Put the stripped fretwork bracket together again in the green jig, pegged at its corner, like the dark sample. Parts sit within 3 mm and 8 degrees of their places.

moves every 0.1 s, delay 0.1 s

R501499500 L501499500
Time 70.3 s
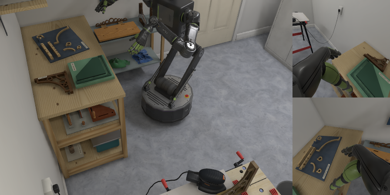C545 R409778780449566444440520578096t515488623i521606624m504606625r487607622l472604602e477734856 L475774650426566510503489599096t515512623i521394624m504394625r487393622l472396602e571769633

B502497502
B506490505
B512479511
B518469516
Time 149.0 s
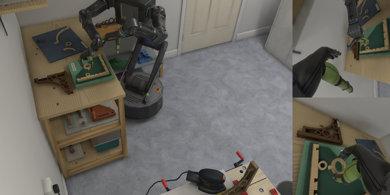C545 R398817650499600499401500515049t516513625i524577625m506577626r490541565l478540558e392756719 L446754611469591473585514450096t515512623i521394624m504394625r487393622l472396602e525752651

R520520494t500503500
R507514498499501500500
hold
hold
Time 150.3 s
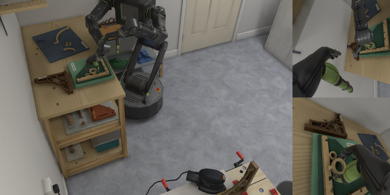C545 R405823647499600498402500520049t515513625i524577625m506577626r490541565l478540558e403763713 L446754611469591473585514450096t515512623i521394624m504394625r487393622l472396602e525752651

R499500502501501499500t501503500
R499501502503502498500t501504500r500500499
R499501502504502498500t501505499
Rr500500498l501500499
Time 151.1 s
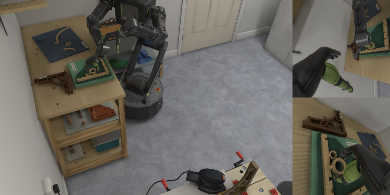C545 R405825647501600502402501522048t516513624i524577625m506577625r490541563l479540557e405764713 L446754611469591473585514450096t515512623i521394624m504394625r487393622l472396602e525752651

Rt500502500r500500501
Rl500500501
hold
hold
R499501502
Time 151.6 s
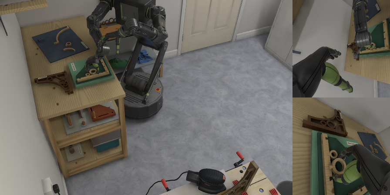C545 R405825647501600502402501522049t515513624i524577625m506577625r490541564l479540557e406765713 L446754611469591473585514449096t515512623i521394624m504394625r487393622l472396602e525752651

R499504502499499501500
R500505502498499501500
R500504502498499501500
R499502501
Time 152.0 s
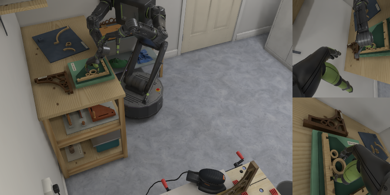C545 R405827647501600501402500521049t515513624i524577625m506577625r490541564l479540558e405766713 L446754611469591473585514449096t515512623i521394624m504394625r487393622l472396602e525752651

hold
hold
hold
Rt500502500m500499500
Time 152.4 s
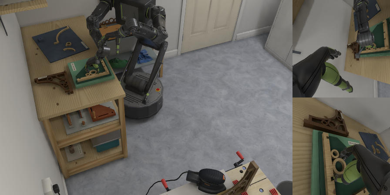C545 R405828647500600500402500520049t515513624i524577625m506577625r490541564l479540558e405766713 L446754611469591473585514449096t515512623i521394624m504394625r487393622l472396602e525752651

R500499502t500501500
Rt500499500i500501500m500501500
Rt500497500i500503500m500503500
Rt500495500i500506500m500505500
Rt500495500m500505500
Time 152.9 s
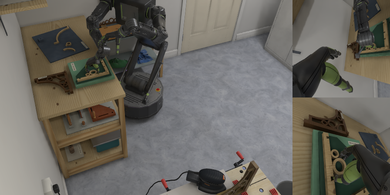C545 R405828647500600500402500520052t515511624i524578625m506579625r490541564l479540558e405766713 L446754611469591473585514450096t515512623i521394624m504394625r487393622l472396602e525752651

hold
Rt501496500
hold
Rt501496500
Rt501496500
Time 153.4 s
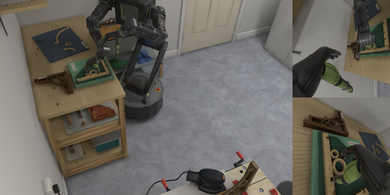C545 R404828647500600500402500521059t515509624i524583625m506583625r490541564l479540558e405766713 L446754611469591473585514449096t515512623i521394624m504394625r487393622l472396602e525752651

Rt501495500
hold
R501498501
R501492501t501495499
R499484501t501495499
R489475502499501500500t500495499
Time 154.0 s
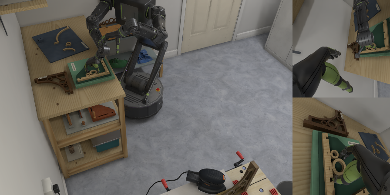C545 R405827647500600500402500520060t516508625i524583625m506583625r490541564l479540558e404766713 L446754611469591473585514449096t515512623i521394624m504394625r487393622l472396602e525752651

R477470503497502501500t499501500i500502500m500502500r500500501
R464471505492503502500t499504501l500500501
R456477508487504503500t499505501m500501500r500500502e460484519
R456483512484504505500l500500501
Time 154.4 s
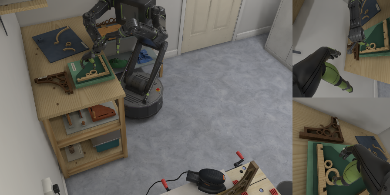C545 R396816647498600494403499523064t515505624i524584625m506584625r490541564l479540558e396760716 L446754611469591473585514450096t515512623i521394624m504394625r487393622l472396602e525752651

R461488514483504506500t500502500
R465491516483504507500l500499501
R465492519484505508500
R462492525487506507500
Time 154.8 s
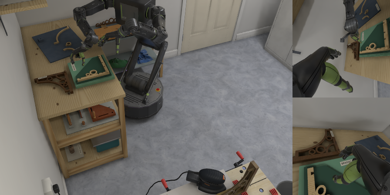C545 R378810652489595470404498529060t515509625i524584625m506584625r490540566l478539559e378756728 L445753611469591473585514449096t515512623i521394624m504394625r487393622l472396602e525752651

R459493531491506506500e472496532
R460494537496506504500e475494532
R463495541500506503500e477495534
R468498545502506502500e479499535
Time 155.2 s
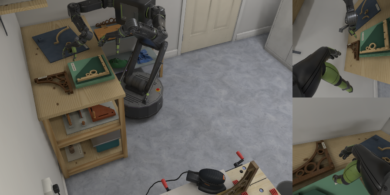C545 R361807664477588459408494538060t515509624i524584625m506584625r490540566l478539560e366755743 L445753611469591473585514449096t515512623i521394624m504394625r487393622l472396602e525752651

R472499546503506501500e482500534
R476501549503506501500e484498536
R480503551504506500500
R483504552506506498500
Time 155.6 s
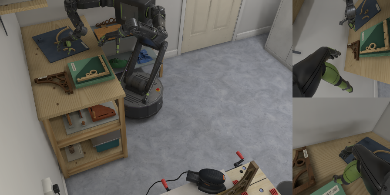C545 R348807684472589464411490545060t515509624i524584625m506584625r490540566l478539560e357754759 L445753611469591472585514450096t515512623i521394624m504394625r487393622l472396602e525752651

R485503551509505495500
R487505552512505492500
R490505552513505490500
R492506552512504488500e497496535
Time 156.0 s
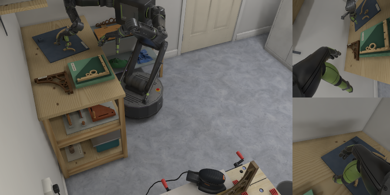C545 R341810707476594477414490551060t515509624i524584625m506584625r490540566l478539560e353754776 L445753611469591472585514449096t515512623i521394624m504394625r487393622l472396602e524752651

R493507552511504488500
R495511553509504489500
R497516552508504490500
R498521549505503493500
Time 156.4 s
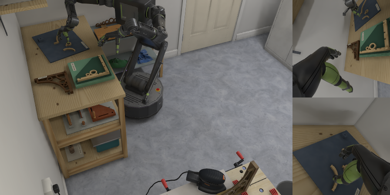C545 R339814730492599494417497555060t515509624i524584625m506584625r490540566l478539560e352754793 L445754611469591472585514449096t515512623i521394624m504394625r487393622l472396602e525752651

R500527545503503495500
R501530534
R501529521501501499500
R501518510
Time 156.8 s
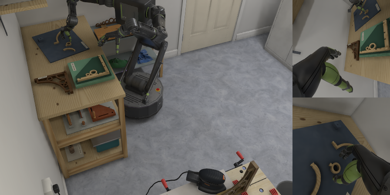C545 R339825749500600499419501558060t515509624i524584625m506584625r490540566l478539560e355758808 L445753611469591472585514449096t515512623i521394624m504394625r487393622l472396602e525752651

hold
hold
hold
hold
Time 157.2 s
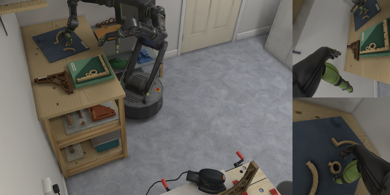C545 R339830751500600499419501558060t515509624i524584625m506584625r490540566l478539560e355759809 L445753611469591472585514449096t515512623i521394624m504394625r487393622l472396602e524752651

R501499500
hold
R502500499
hold
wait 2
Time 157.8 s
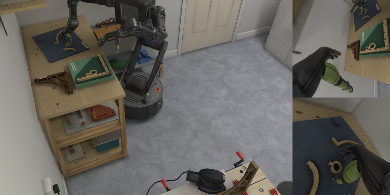C545 R339831751500600500419501558060t515509624i524584625m506584625r490540566l478539560e355759808 L445754611469591472585514449096t515512623i521394624m504394625r487393622l472396602e525752651

R501502501t500503500i500498500m500498500
R502506501500500501500t501515499i499492500m500493499r500500498l501501498
R502508500t500505500i500497500m500497500r500499500l501500500
R501508500t501518497i499490499m500490498r500500498l501501498
R501507500t499494500i500502500m500501500r500500501l500500501
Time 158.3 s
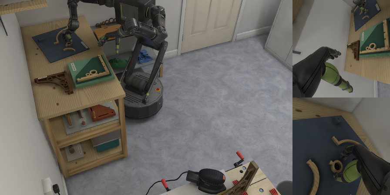C545 R339833751500600500419500558046t516518624i523579625m506580625r490540565l479539559e355760808 L445753611469591472585514449096t515512623i521394624m504394625r487393622l472396602e525752651

R501505501t499494500
Rt499489501m500505501
hold
R501499500
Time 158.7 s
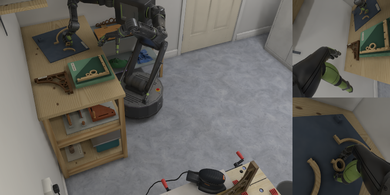C545 R339836751500600500419500558051t515514624i523581625m506580625r490540566l479539559e355760807 L445753611469591472585514449096t515512623i521394624m504394625r487393622l472396602e525752651

hold
Rt500506500i500495500m500495500
hold
Ri500495500m500495500
Rt500504500i500495500m500495500
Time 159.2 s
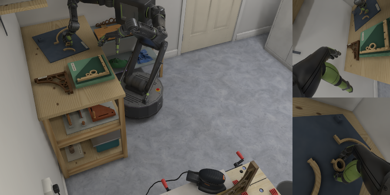C545 R339836751500600500419500559044t515517624i523577625m506577625r490540566l479539559e355760807 L445753611469591472585514449096t515512623i521394624m504394625r487393622l472396602e525752651

Rt500504500
Rt500504500i500498500m500498500
Rt501515497i499493499m500493498r500500498l500500498
Rt502523495i499489498m500490497r500500497
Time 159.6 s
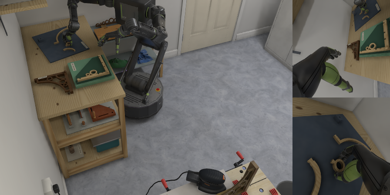C545 R339836751500600500419500558038t515520624i523573625m506573625r490540566l479539559e355760807 L445753611469591472585514449096t515512623i521394624m504394625r487393622l472396602e525752651

Rt502519495i499490498l501500497
Rt501516497r500500497
Rt501511498i499493499m500494499r500500497l501501498
Rt500508499i500495499m500495499l501500498
